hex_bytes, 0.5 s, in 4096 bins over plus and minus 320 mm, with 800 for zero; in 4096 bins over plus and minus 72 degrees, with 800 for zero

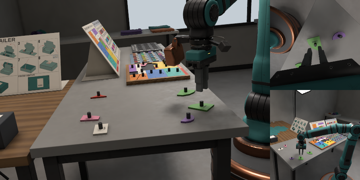R 190 258 812, 0 100 0, -66 0 -75, 22. Camera 331, -3 30 96, 100 9 0

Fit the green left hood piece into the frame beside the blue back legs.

7FB801881800800800CD3
